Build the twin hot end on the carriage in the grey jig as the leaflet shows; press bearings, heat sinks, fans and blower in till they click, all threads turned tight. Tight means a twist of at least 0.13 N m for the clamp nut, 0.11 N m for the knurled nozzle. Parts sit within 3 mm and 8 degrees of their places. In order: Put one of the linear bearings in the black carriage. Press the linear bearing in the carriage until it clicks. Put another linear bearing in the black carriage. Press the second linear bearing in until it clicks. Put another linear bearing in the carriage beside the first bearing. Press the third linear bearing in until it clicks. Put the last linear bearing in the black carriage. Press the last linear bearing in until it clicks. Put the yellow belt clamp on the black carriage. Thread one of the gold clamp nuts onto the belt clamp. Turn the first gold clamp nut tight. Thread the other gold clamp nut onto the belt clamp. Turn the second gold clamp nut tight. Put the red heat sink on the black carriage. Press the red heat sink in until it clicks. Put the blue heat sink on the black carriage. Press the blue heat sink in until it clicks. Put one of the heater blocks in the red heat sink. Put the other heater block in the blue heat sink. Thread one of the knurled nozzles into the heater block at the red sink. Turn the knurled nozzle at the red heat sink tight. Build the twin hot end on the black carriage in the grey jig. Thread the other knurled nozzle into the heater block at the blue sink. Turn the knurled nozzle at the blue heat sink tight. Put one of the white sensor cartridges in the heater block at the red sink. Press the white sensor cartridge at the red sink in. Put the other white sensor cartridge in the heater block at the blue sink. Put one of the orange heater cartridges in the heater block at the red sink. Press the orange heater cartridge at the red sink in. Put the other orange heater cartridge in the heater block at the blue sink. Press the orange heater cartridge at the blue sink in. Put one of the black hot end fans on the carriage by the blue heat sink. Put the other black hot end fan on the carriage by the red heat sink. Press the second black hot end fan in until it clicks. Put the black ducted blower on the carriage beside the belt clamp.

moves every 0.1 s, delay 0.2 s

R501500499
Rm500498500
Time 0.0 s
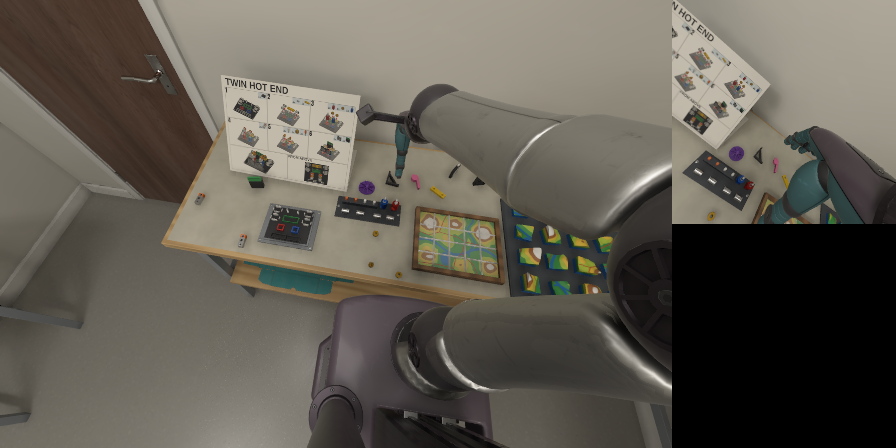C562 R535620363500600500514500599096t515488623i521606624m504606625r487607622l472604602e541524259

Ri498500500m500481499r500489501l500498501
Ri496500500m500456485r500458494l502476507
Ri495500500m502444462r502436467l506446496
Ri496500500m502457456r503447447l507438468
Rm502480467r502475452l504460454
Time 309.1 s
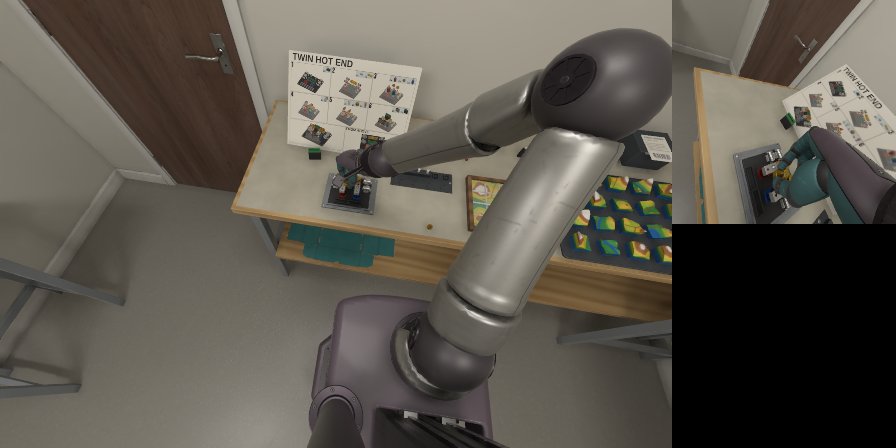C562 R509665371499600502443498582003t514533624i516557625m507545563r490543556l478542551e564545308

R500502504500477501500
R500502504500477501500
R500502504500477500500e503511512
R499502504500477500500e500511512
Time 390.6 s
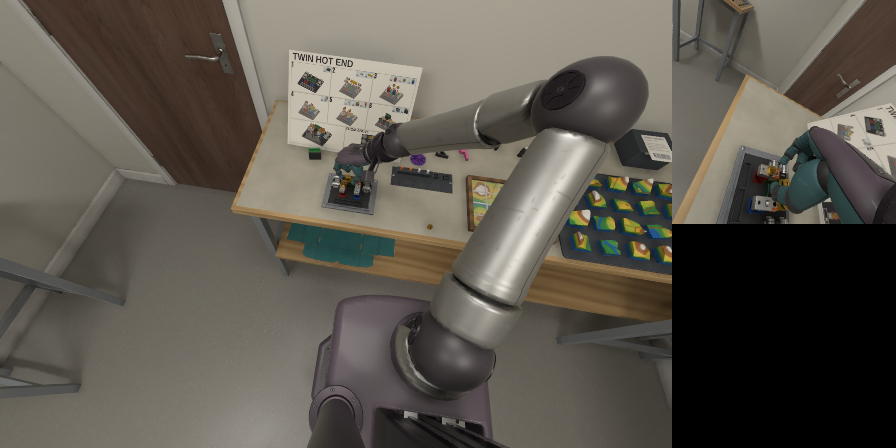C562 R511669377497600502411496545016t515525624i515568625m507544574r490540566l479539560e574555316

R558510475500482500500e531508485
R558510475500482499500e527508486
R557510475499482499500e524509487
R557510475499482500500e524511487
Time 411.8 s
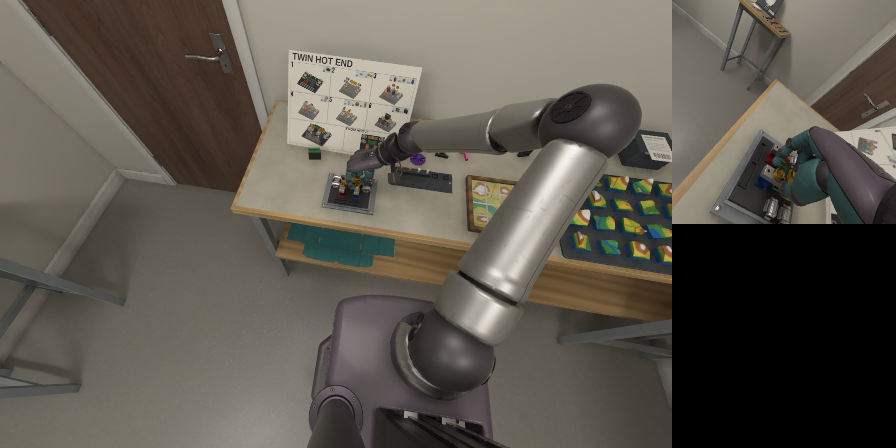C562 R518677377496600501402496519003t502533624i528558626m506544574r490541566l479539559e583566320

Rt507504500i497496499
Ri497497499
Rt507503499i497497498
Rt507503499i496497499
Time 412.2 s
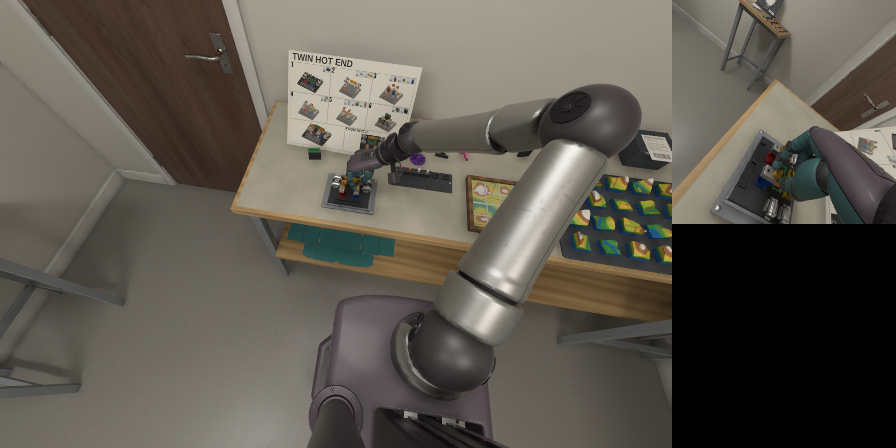C562 R518677377496600501402496519000t505538624i525554625m506544574r490541566l479539559e583566320

Rt509503498i496497498
Rt509504498i495496498
Rt509505498i495495498
Rt508506498
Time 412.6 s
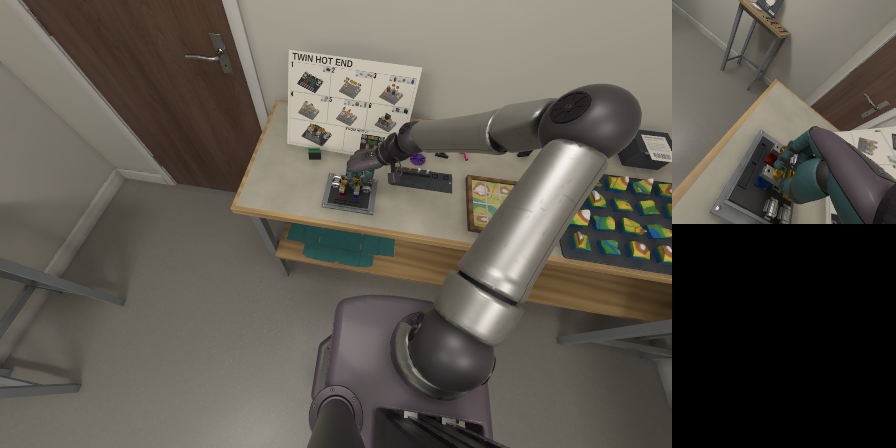C562 R518677377496600501402496519000t507535624i521557626m506544574r490541566l479539559e583566320

Rt507507498i499494498
Rt504499500i500502500
Rt502496500i499505500
Rt501495500
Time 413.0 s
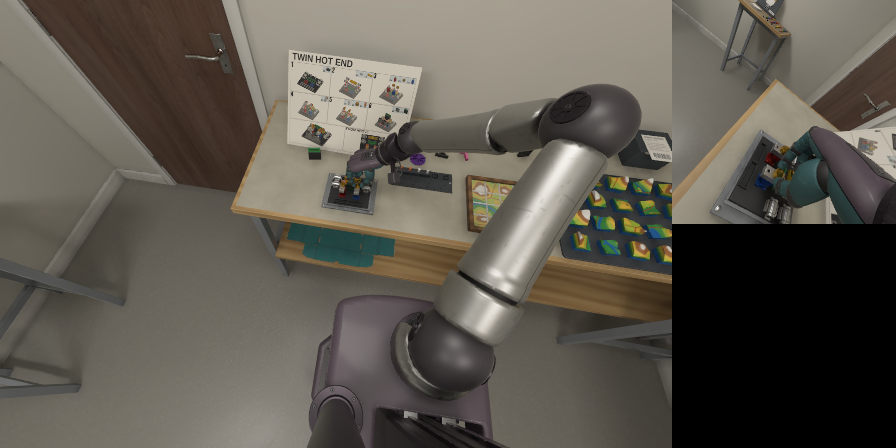C562 R518677377496600501402496519003t514533624i516559626m506544574r490541566l479539559e583566320

Rt496497500i504503500
R500500499t490501500i509499500
Rt487505500i512495500
Rt490507500i509493500
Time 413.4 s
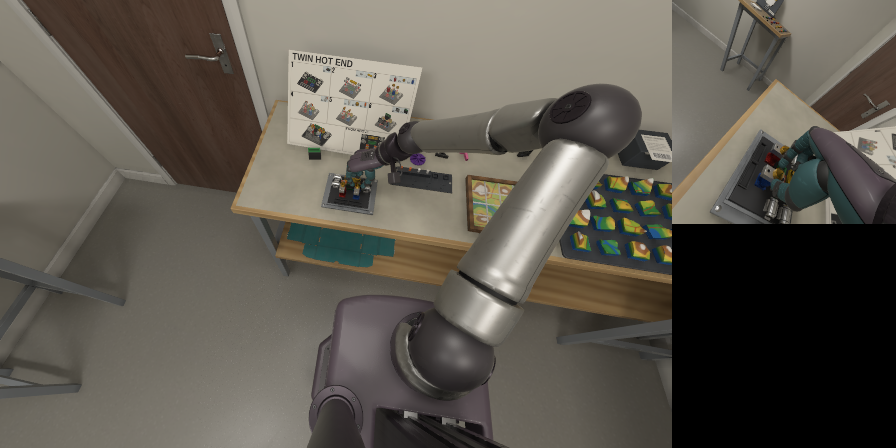C562 R518677377496600501402496519010t515529624i516563626m507544574r490541566l479539559e583566320

Rt496507500i503493499
Rt503508500i498493499
Rt506508499i495492498
Rt507505500i496495499
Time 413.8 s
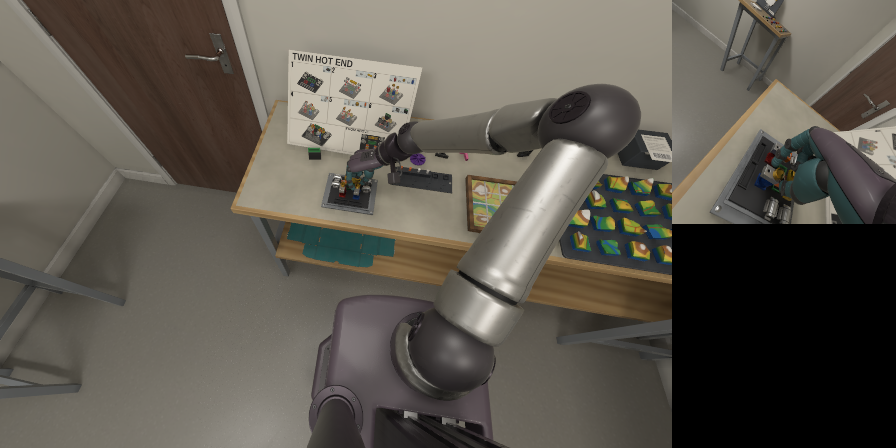C562 R518677377496600501402496519001t502535624i528557626m506544574r490541566l479539559e583566321

hold
Rt506503499i497497498
Rt507503499
Rt509503498i496497498
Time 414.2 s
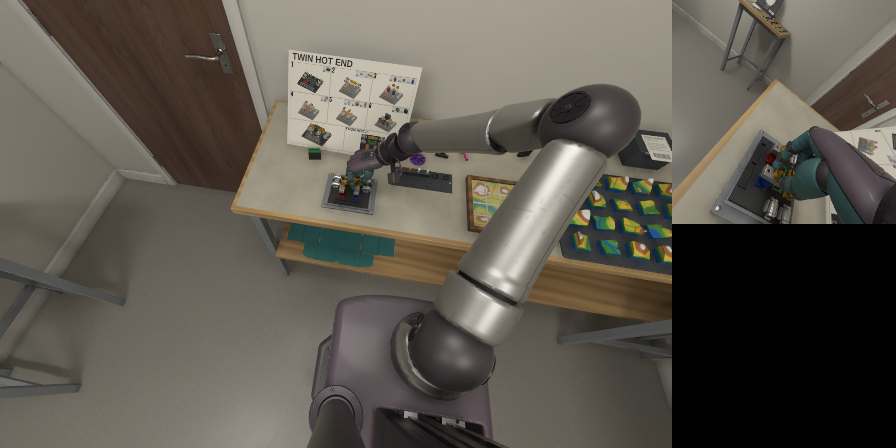C562 R518677377496600501402496519000t505537625i524554626m506544574r490541566l479539559e583566321

Rt509504498i495497498
Rt510504498i495496498
Ri496495498
Rt508507498
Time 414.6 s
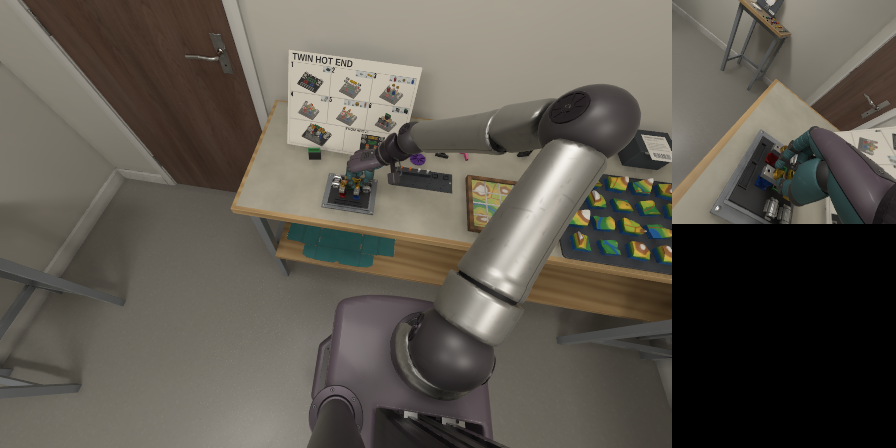C562 R518677377496600501402496519002t509534624i520558626m506544574r490541566l479539559e583566321

Rt504500500i499501500
Rt503497500i499504500
Rt501496500i499505500
Rt498497500i502504500
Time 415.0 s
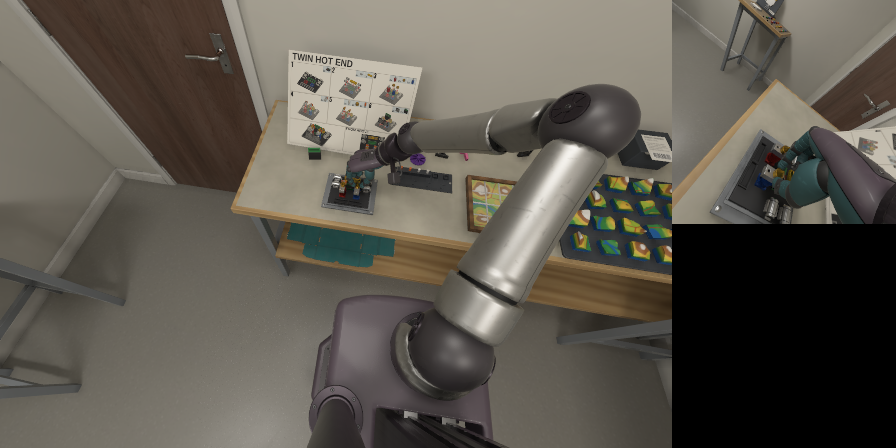C562 R518677377496600501402496519004t514533624i516559626m506544574r490541566l479539559e583566321

Rt492499500i507501500
Rt488503500i511497500
Rt488506500i511494500
Rt494507500i506493500
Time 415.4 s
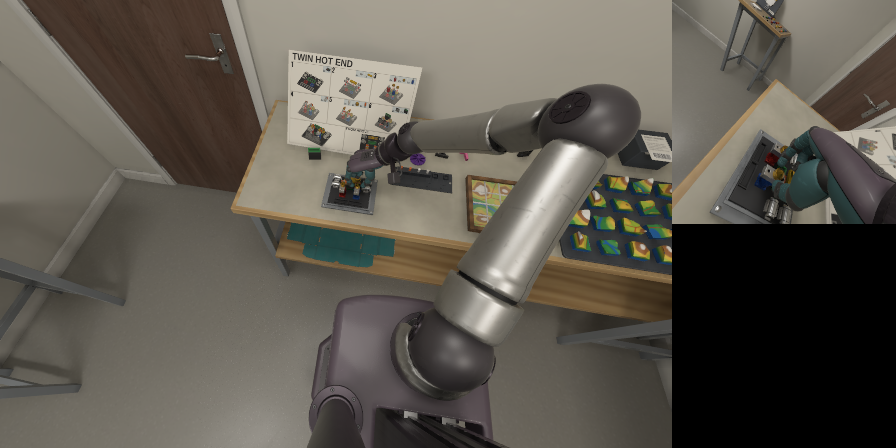C562 R518677377496600501402496519010t511529624i520563626m506544574r490541566l479539559e583566321

Rt501508499i500493499
Rt506508499i496492498
Rt506507499i495492498
Rt506504500i497496499
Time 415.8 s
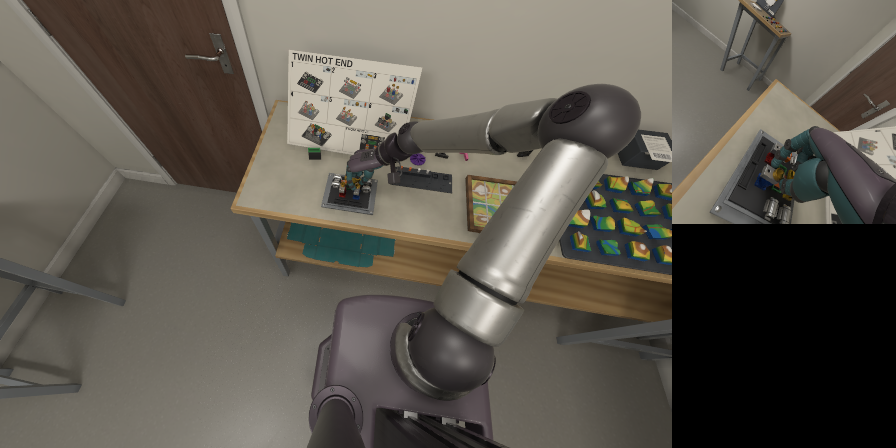C562 R518677377496600501402496519000t504537624i527555625m506544574r490541566l479539559e583566321

Ri497497499
Rt507503499i497497498
Rt508503499i496497498
Rt509503498i495497498
Rt509504498i495496498
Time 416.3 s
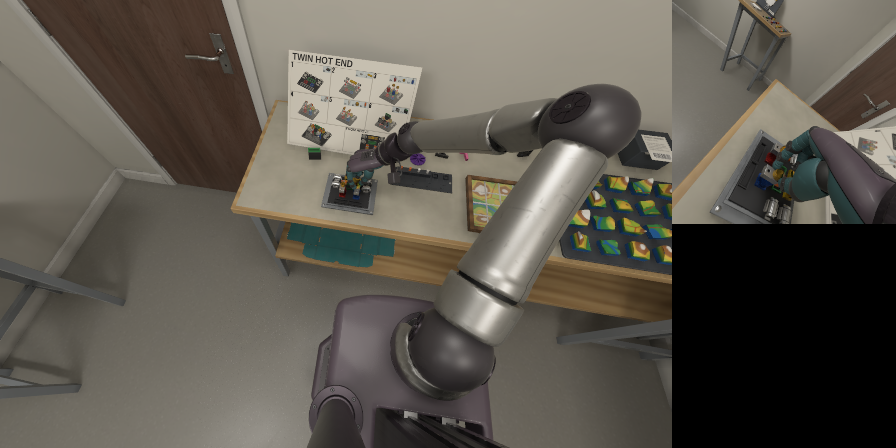C562 R518677377496600501402496519000t506537624i524555625m506544574r490541566l479539559e583566321

Rt509505498i495496498
Rt508506498
hold
Rt503498500i499503500
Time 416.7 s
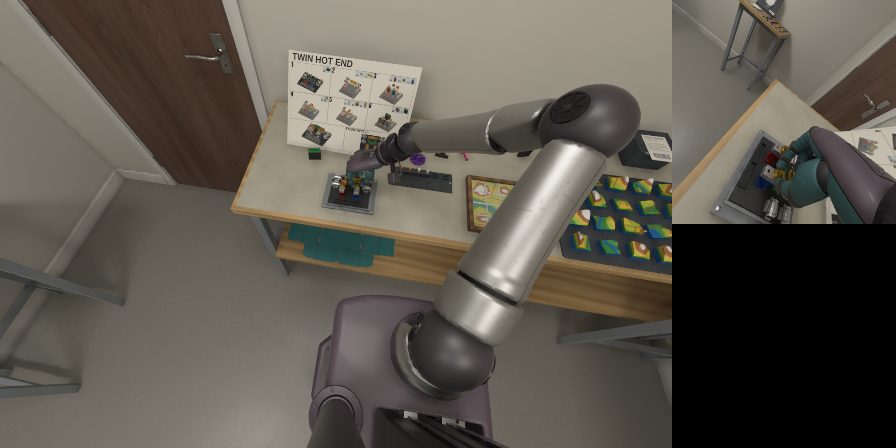C562 R518677377496600501402496519003t511533624i518558625m506544574r490541566l479539559e583566321

Rt502495500i499505500
Rt500496500i500505500
Rt495498500i505502500
Rt489502500i510498500
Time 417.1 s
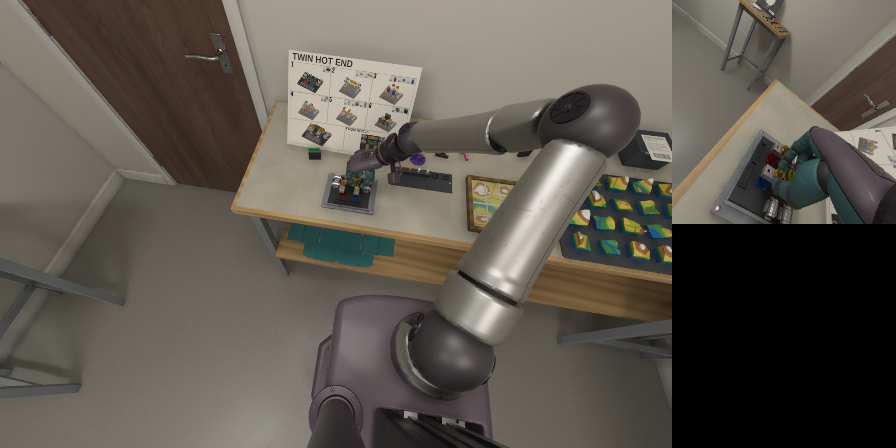C562 R518677377496600501402496519006t515531624i515561625m507544574r490541566l479539559e583566321

Rt487506500i512495500
Rt491507500i508494500
Rt498507500i502493500
Rt504508500i497492499
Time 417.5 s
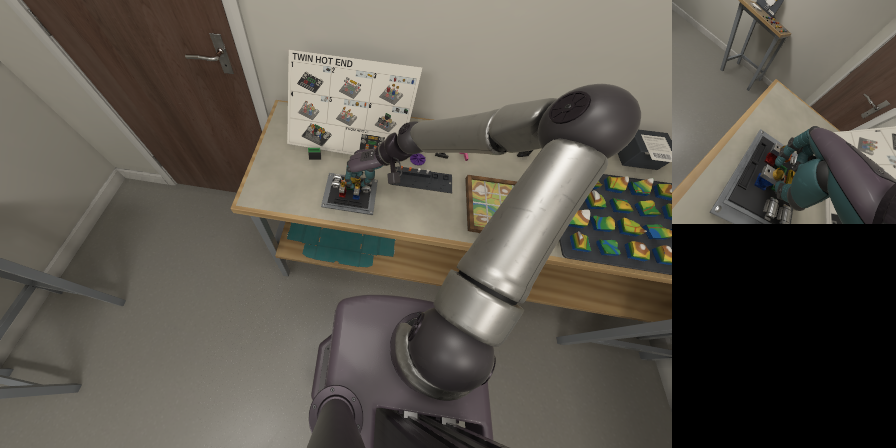C562 R518677377496600501402496519007t506531624i525561625m506544574r490541566l479539559e583566321

Rt507508499i495492498
Rt506504500i496495499
Rt506503500i497496499
Rt507503499i497497498
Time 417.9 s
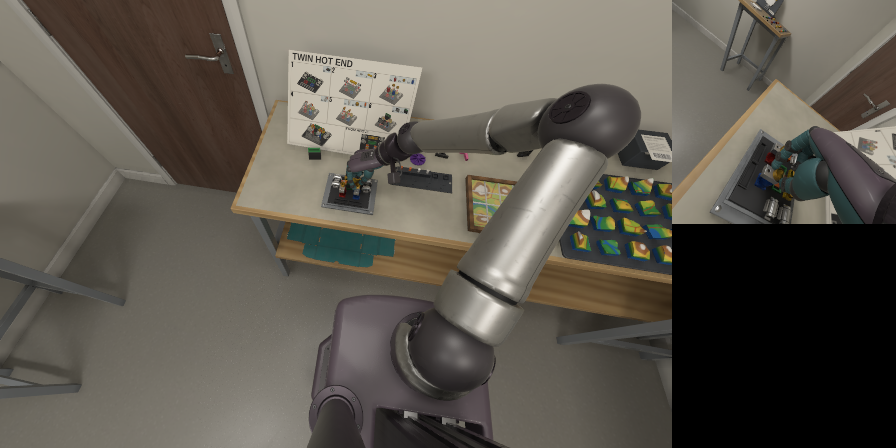C562 R518677377496600501402496519000t504538624i526554625m506544574r490541566l479539559e583566321

Rt507503499i496497498
Rt509503499i496497498
Rt509504498i496496498
Rt509505498i496496498
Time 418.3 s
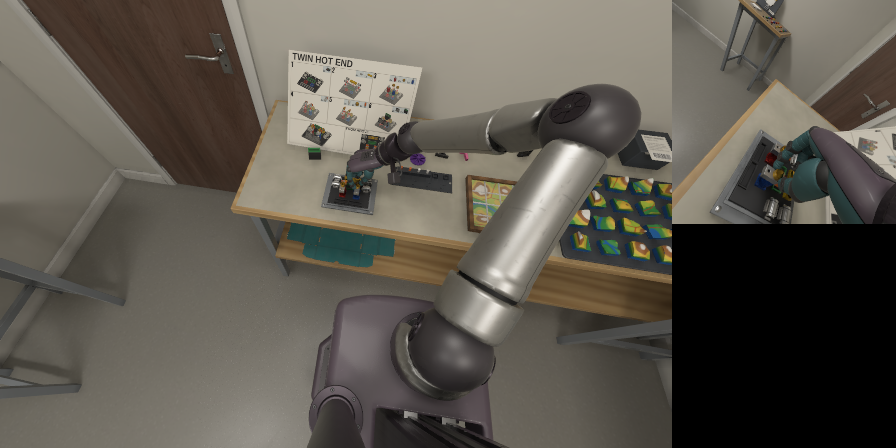C562 R518677377496600501402496519000t506536624i523556625m506544574r490541566l479539559e583566321

Rt509506498
Ri498494498
Rt504499500i498502500
Rt502496500i498504500
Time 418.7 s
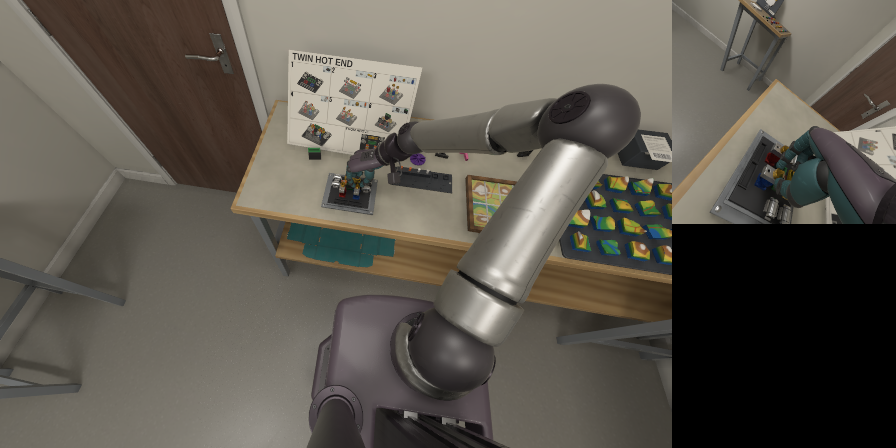C562 R518677377496600501402496519003t512533624i517558626m506544574r490541566l479539559e583566321

Rt501496500i499505500
Rt497497500i503503500
Rt491500500i508500500
Rt488504500i512496500
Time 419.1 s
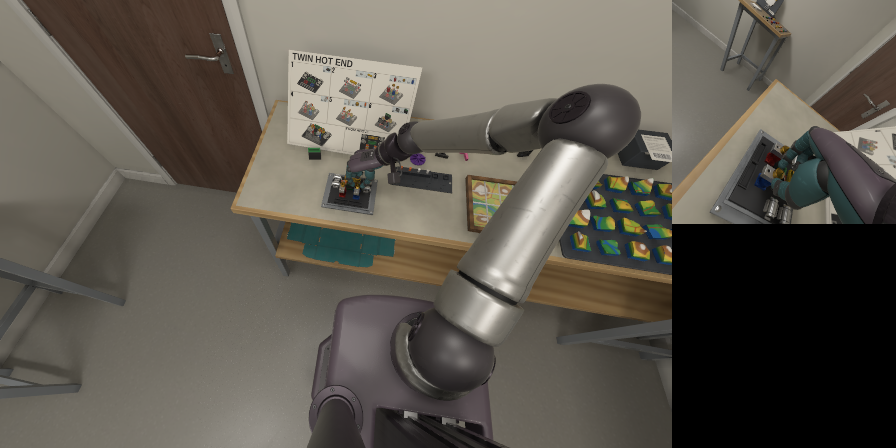C562 R518677377496600501402496519008t515530624i515562626m507544574r490541566l479539559e583566321

Rt488506500i510494500
Rt495507500i505494500
Rt502508499i499493499
Rt506509499i495492498
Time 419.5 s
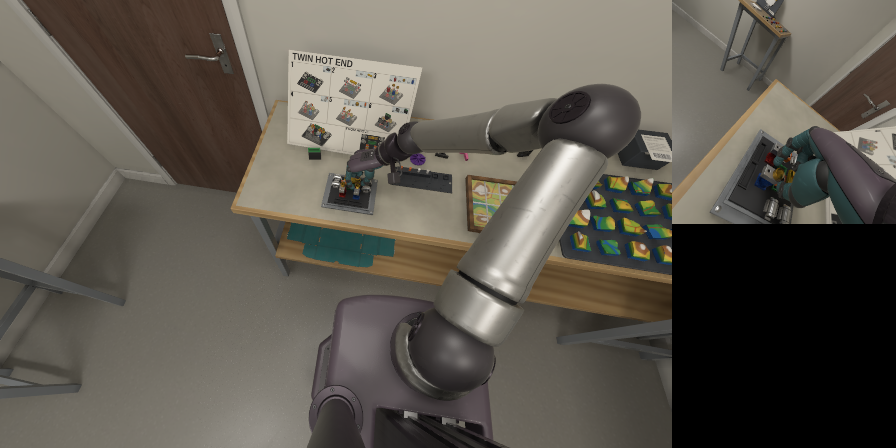C562 R518677377496600501402496519005t504532624i527560626m506544574r490541566l479539559e583566321

Rt507505500
Rt506504500
Rt506503500i497497499
Rt507503499i496497499
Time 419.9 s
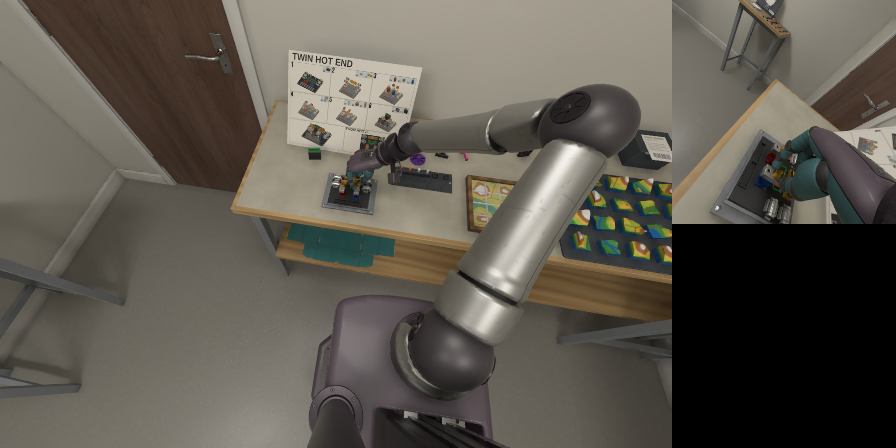C562 R518677377496600501402496519000t505537624i525554625m506544574r490541566l479539559e583566321

Rt508503498i496497498
Rt509503498i496497498
Rt510504498i496496498
Ri496495498
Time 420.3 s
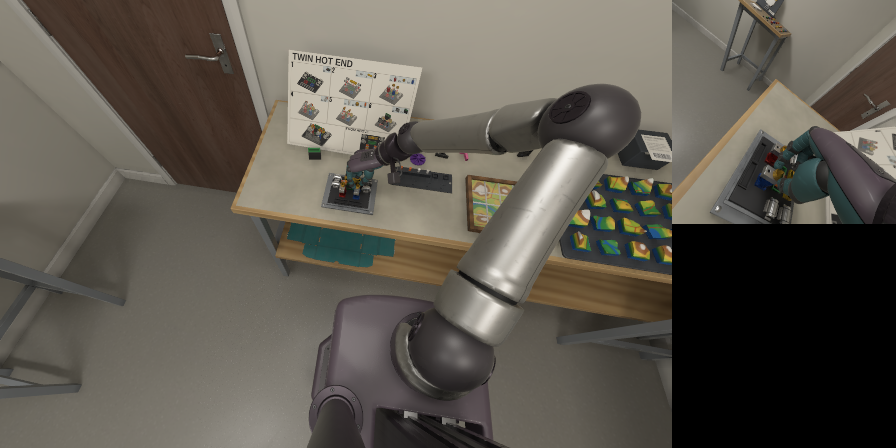C562 R518677377496600501402496519000t507535624i521556626m506544574r490541566l479539559e583566321

Rt508506498
Rt504500500i498501500
Rt503498500i499504500
Rt502496500i499505500
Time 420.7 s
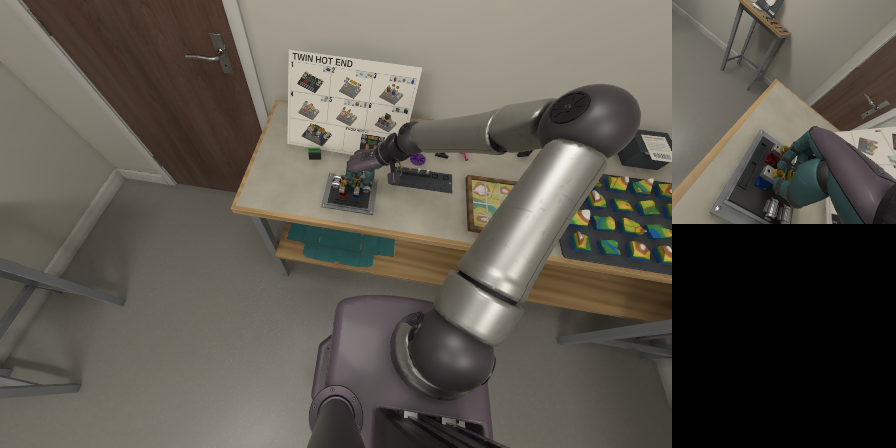C562 R518677377496600501402496519004t514533624i516558626m506544574r490541566l479539559e583566321

Rt499496500i501504500
Rt493498500i505502500
Rt488503500i510498500
Rt487506500i511494500
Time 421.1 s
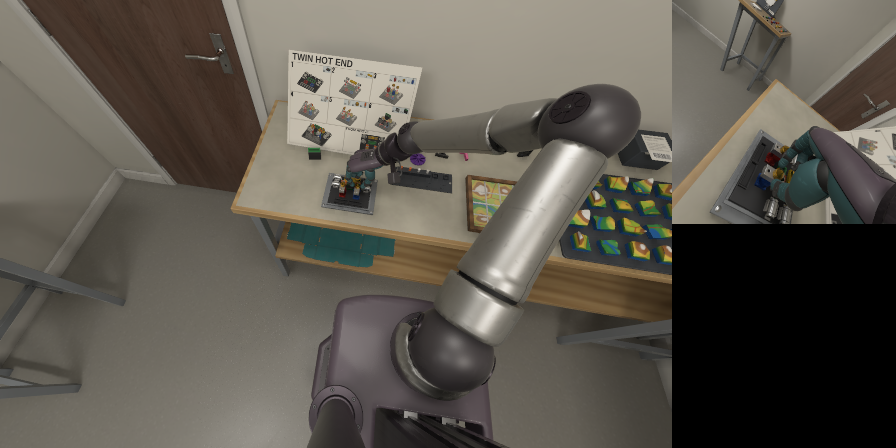C562 R518677377496600501402496519009t516529624i516563626m506544574r490541566l479539559e583566321

Rt492507500i507493500
Rt499508499i501493499
Rt505508499i496492498
Rt507508499i495492498
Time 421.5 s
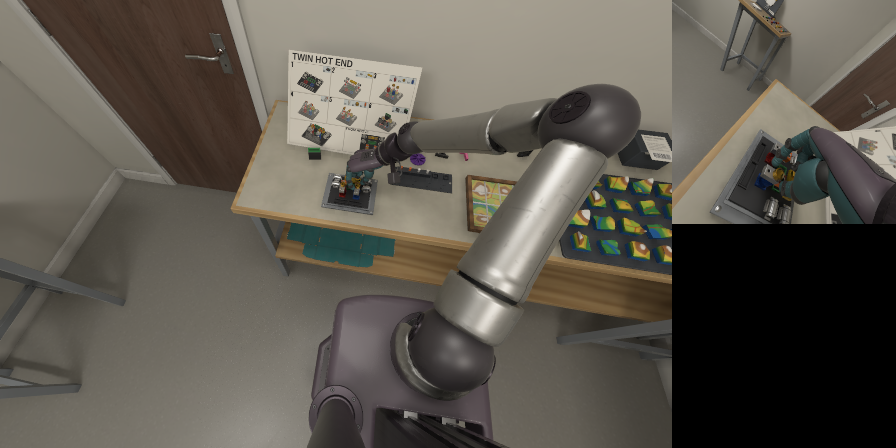C562 R518677377496600501402496519002t502534624i528557626m506544574r490541566l479539559e583566321

Rt507504500i497496499
hold
Rt507503499i497497498
Rt508503499i496497498
Rt509503499i496497499
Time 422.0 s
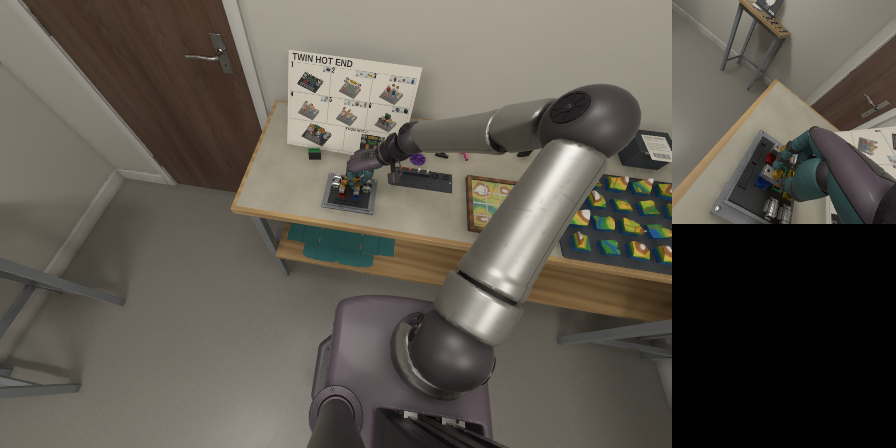C562 R518677377496600501402496519000t505537624i524554625m506544574r490541566l479539559e583566321

Rt509504499i495496499
Rt509505498
Rt509506498i497495498
hold
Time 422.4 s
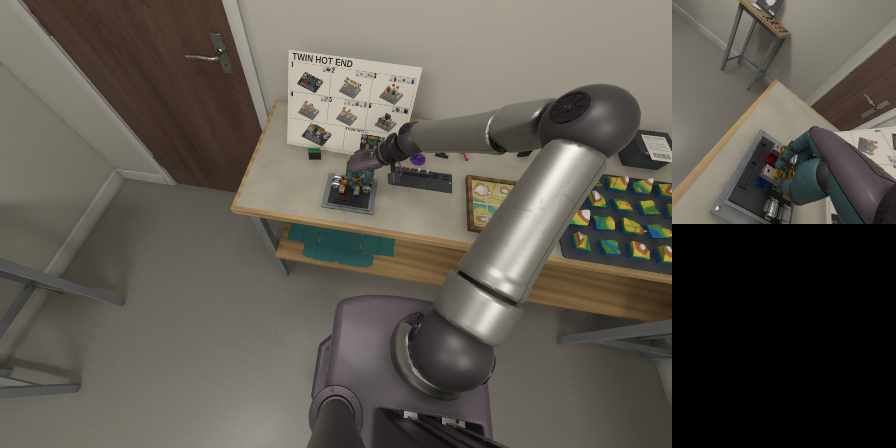C562 R518677377496600501402496519001t509534624i520557626m506544574r490541566l479539559e583566321

Rt504498500i498502500
Rt503496500i499505500
Rt501495500
Rt496497500i504503500
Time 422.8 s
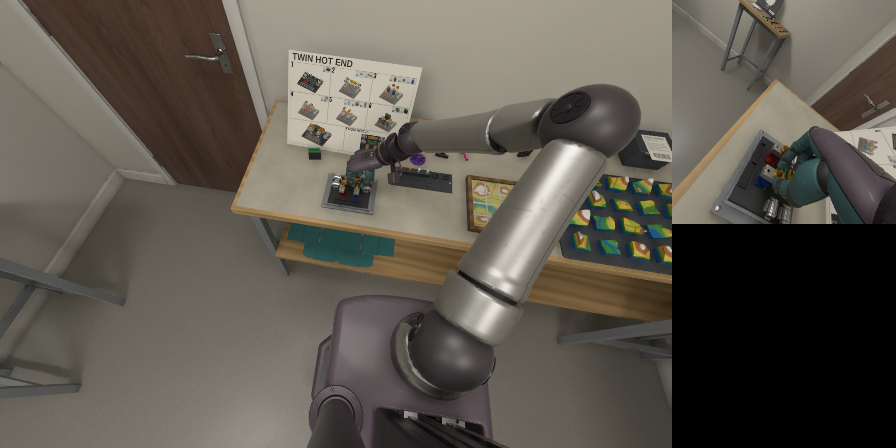C562 R518677377496600501402496519004t514533624i516559626m506544574r490541566l479539559e583566321

Rt490501500i509499500
Rt487505500i512495500
Rt490507500i509494500
Rt496508500i503493499
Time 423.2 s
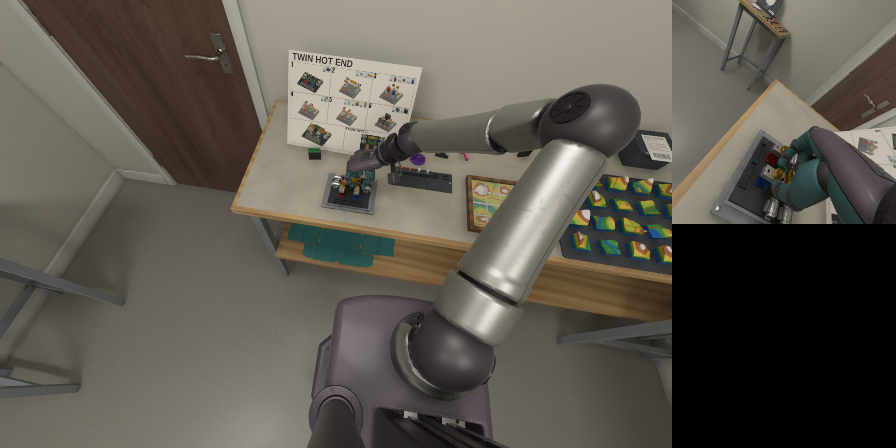C562 R518677377496600501402496519010t512529624i520563626m506544574r490541566l479539559e583566321

Rt503508499i498493498
Rt506508499i495492498
Rt507505500i496495499
Rt506503500
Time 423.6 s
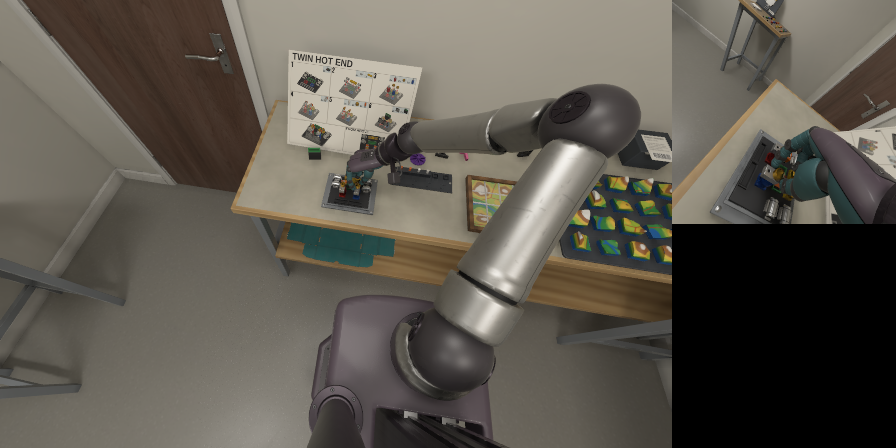C562 R518677377496600501402496519000t503537624i527555625m506544574r490541566l479539559e583566321

Rt506503499i497497498
Rt507503499i496497498
Rt508503498i495497498
Rt509504498i495497498
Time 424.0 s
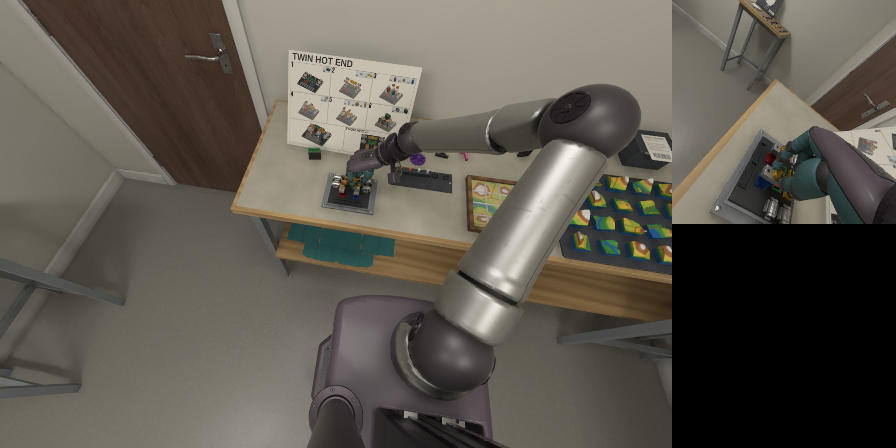C562 R518677377496600501402496519000t505537624i524554626m506544574r490541566l479539559e583566321

Rt510505498i496496498
Ri497495498
Rt508507498
Rt504500500i498501500
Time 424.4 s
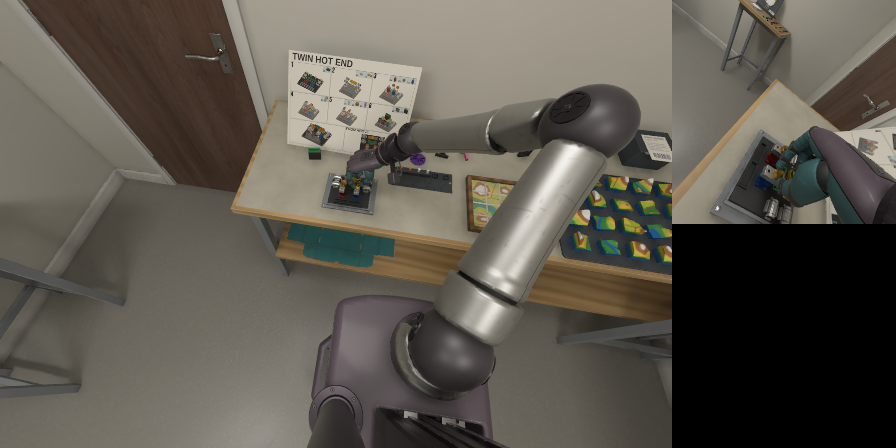C562 R518677377496600501402496519002t509534624i519557625m506544574r490541566l479539559e583566321

Rt503497500i499504500
Rt502495500i499505500
Rt498497500i502504500
Rt492499500i507501500
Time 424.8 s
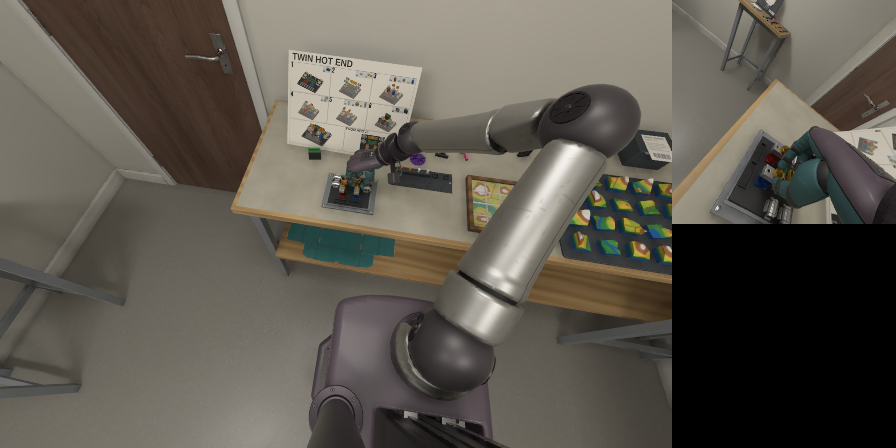C562 R518677377496600501402496519005t515532624i516560626m506544574r490541566l479539559e583566321

Rt488504500i511497500
Rt488506500i511494500
Rt494507500i506493500
Rt500508499i500493499
